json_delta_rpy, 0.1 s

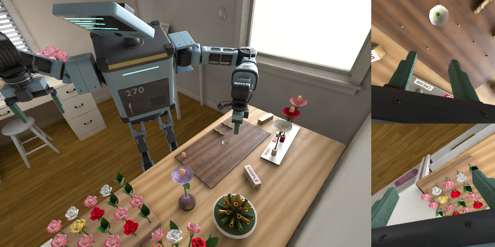R 320 -383 432, 0 0 -100, 0 100 0, 110. L 425 363 149, 1 1 -100, -76 65 0, 48. Base. Camera 1011 -84 780, -74 23 -63, 37 93 -9

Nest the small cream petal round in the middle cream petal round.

{"left": {"position": {"x": -8.7, "y": -9.7, "z": -17.1}, "rotation": {"roll": 0.1, "pitch": -0.1, "yaw": -0.6}}}
